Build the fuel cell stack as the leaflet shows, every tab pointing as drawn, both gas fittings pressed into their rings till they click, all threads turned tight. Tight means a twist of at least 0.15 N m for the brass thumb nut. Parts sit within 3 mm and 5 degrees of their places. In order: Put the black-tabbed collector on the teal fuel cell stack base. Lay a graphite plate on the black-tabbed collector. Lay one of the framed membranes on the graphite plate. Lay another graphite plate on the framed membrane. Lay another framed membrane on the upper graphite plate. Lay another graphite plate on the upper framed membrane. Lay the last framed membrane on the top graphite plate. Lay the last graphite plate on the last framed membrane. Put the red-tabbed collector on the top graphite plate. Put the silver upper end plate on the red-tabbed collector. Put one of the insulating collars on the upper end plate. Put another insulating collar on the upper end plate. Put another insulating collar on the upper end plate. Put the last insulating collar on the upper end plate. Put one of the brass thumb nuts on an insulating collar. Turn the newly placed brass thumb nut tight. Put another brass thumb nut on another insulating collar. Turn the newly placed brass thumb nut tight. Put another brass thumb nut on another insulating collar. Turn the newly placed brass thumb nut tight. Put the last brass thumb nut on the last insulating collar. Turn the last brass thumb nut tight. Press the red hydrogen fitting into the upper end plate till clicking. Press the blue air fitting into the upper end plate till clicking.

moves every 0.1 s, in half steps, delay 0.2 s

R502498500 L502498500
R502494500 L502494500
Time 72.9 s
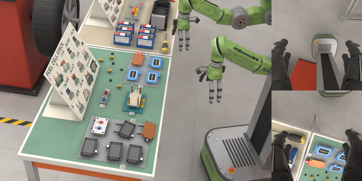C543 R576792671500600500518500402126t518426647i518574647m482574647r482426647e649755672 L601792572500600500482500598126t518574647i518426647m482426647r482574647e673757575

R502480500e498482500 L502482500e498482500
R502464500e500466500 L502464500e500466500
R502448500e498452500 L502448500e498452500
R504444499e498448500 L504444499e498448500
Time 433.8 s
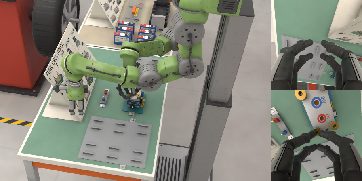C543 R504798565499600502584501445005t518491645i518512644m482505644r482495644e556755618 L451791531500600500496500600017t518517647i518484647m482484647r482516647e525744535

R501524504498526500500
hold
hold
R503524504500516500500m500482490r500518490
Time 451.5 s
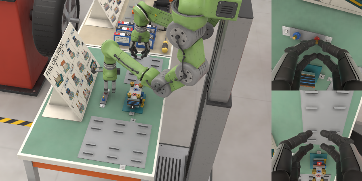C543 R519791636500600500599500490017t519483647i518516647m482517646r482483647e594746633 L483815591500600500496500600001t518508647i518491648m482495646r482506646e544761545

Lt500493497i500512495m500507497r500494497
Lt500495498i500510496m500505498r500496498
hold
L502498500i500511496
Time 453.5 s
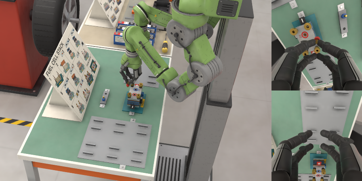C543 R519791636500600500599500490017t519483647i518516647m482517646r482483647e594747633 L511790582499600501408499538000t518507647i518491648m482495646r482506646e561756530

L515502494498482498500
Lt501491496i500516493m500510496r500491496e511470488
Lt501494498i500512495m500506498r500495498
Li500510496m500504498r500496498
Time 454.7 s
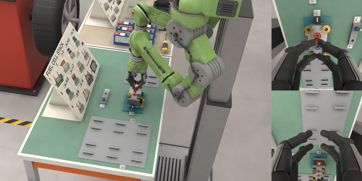C543 R519791636500600500599500490017t519483647i518516647m482517646r482483647e594747633 L515796579500600500402500522001t519508648i518491648m482494646r482507646e565757526

hold
L500500500502500502500
L502500500
L502498500500500500500
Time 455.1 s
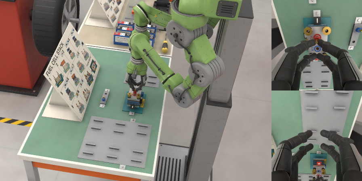C543 R519791636500600500599500490017t519483647i518516647m482517646r482483647e594747633 L515797579500600500402500522001t519508648i518491648m482494646r482507646e565758526

hold
L500500500
hold
L500502500
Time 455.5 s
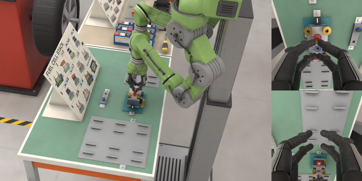C543 R519791636500600500599500490017t519483647i518516647m482517646r482483647e594747633 L515797579500600500402500522001t519508648i518491648m482494646r482507646e565758526

L500504500
L500508502t499494497i501511495
L500508500i501511495
L500508500i501511495
L498508500i501510496
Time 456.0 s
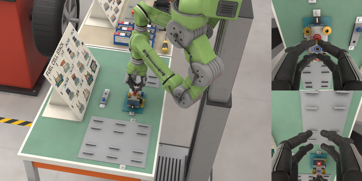C543 R519791636500600500599500490017t519483647i518516647m482517646r482483647e594747633 L515798579500600500402500522001t518508647i518491648m482494646r482507646e565758526

L500508500i501510496
L500506500i501510496
Li501510496
Li501510496
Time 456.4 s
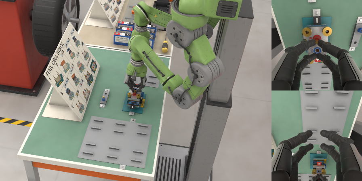C543 R519791636500600500599500490017t519483647i518516647m482517646r482483647e594747633 L515799579500600500402500522001t518508647i518491648m482494646r482507646e565759526

Lt500493497i501512495m500506497r500494497
Lt500492497i501513494m500508497r500493497
L500502500t500490496i501515493m500510496r500491496
L500508500i501516492m500511495r500490495
L500514500t500489495i501518492m500512494r500488495
L500518500i501518492
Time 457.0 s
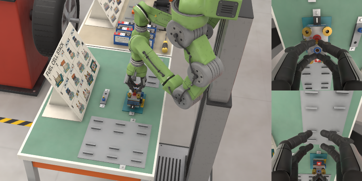C543 R519791636500600500599500490017t519483647i518516647m482517646r482483647e594747633 L515800579500600500402500522001t518508647i518491648m482495646r482507646e565759526

L498524498i501518492
R498500500 L498530498t501489495
L498532498
L500532498
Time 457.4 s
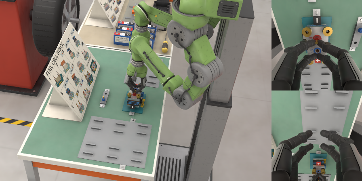C543 R520791636500600500599500490017t519483647i518516647m482517646r482483647e594747633 L515800579499600500402499522001t518507647i518490647m482495646r482507646e565760526

hold
L500522498
L500512498
L500504498
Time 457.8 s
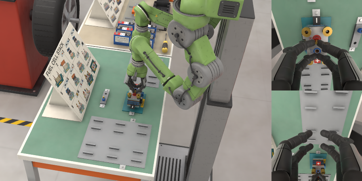C543 R520791636500600500599501490017t519483647i518516647m482517646r482483647e594747633 L515800579499600499402499522000t518506646i518490646m482495646r482507646e565760526

L500496498
L500492498
L500490500
L500492500
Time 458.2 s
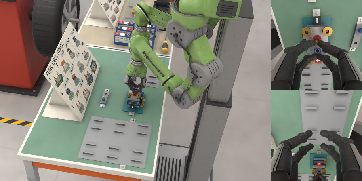C543 R519791636500600500599500490017t519483647i518516647m482517646r482483647e594747633 L515800579500600499402500522001t518507647i518491647m482495646r482507646e565759526

hold
Li500517492
hold
L500496498t500491496i500513494m500509496r500491496
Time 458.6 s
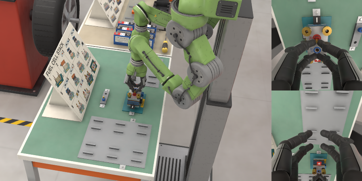C543 R519791636500600500599500490017t519483647i518516647m482517646r482483647e594747633 L515799579500600500402500522000t518507647i518491648m482495646r482507646e565759526

Lt500497499i500504499m500503499r500497499
L501496496t500501500i500499500m500499500r500501500
Lt500502500m500499500r500501500
R500500498 L502494498498500500500t500502500i500499499m500498500r500502500
R492500489500508500500 L502486498t500502499i500498499m500498499r500502499
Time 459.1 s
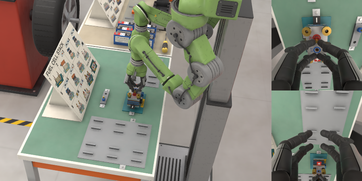C543 R519791636500600500599500490017t519483647i518516647m482517646r482483647e594747633 L514799579500600500402500522004t518509648i518489648m482494646r482508646e566759526

R481500476500518500500 L495476497r500502500
R463502455500534500500 L471472482t500506499i500493499m500492500r500507500
R447504435498548500500 L445474465t500511500i500489500m500487501r500513501
R430504417498560500500 L424484450t500515500i500485500m500483501r500517501
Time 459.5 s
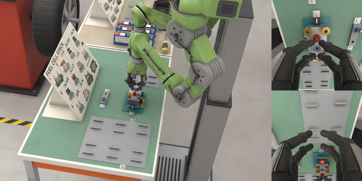C543 R515791631500600500597500477017t519483647i518516647m482517647r482483647e589749635 L512794577500600500402500522010t518512647i518487647m482491646r482511646e565756527

R422504406498570500500 L411490442t500516500i500484499m500481500r500519500
R420504400500574500500 L407494438t500516500i500483499m500481500r500518500
R420502402498574500500 L407494438t500511500r500512500
R420502402498572500500 L407496438i500493500r500506500
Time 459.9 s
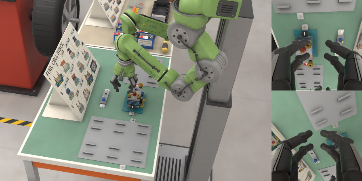C543 R500793613500600501577500436017t519483647i518516647m482517647r482483647e570754633 L496792567501600500402501522047t518532647i518469646m482469646r482532647e560753534

R420502402498572500500 L407494438
R422506402498574502500 L409494438e437474513
R424512405498572502500 L409492438
R437534422498558502500 L413494437
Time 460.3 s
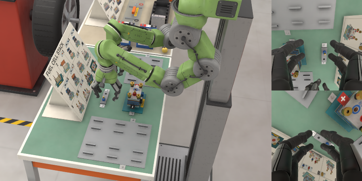C543 R484794593501600501535500407017t519483647i518516647m482517647r482483647e549757623 L476791554501600500402501522059t518538647i518462646m482462646r482538647e548750538

R454554442498544502500 L414492431
R471552464498530502500 L427496421
R485534480496518503500 L440496413
R495516493496508503500 L452498414
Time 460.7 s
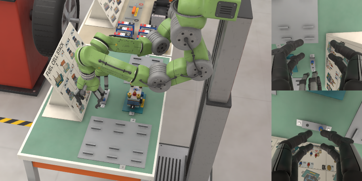C543 R473803580501600501503501400017t519483647i518516647m482517646r482483647e538760615 L459790539501600500402501522060t518538647i518462646m482462646r482538647e533747537

R502506500498504502500 L459496419
L469498440
L481498462
L492498485
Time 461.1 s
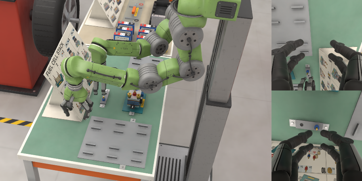C543 R472805579500600500498500400017t519483647i518516647m482517646r482483647e538760615 L449790522501600500402501522060t518538647i518462646m482462646r482538647e524744532

hold
R503498504
hold
hold
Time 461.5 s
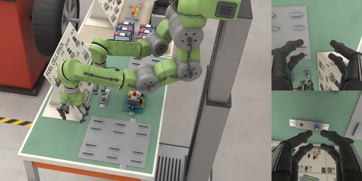C543 R472805579500600500498500400017t519483647i518516647m482517646r482483647e538760615 L448790521500600500402500522060t518538647i518462646m482462646r482538647e523744532

hold
hold
R503498504 L503498504
R503498504
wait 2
